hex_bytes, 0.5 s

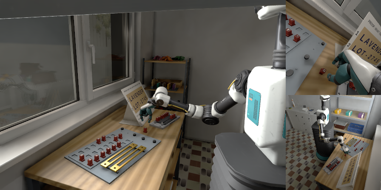R 27 461 1124, 1 100 -1, -81 1 58, 22, tips 15 21 124, 15 73 126, 7 44 74, -10 41 66, -22 39 59. Base. Camera 544, 0 25 97, 100 -2 0

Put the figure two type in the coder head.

E3E7E47FA7FC8077E2C3D800800800800800800800800800800800800800800800800800800
